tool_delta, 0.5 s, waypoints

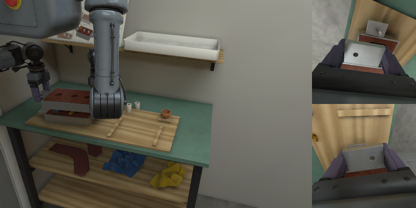R -229 501 939, 0 100 1, -8 1 -100, 74. L -506 500 963, 1 100 1, 8 -1 100, 74. Base. Camera 651, 3 47 88, 100 -5 0

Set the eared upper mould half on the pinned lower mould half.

R471456502500500502490 L528549501500500502490 B500500500
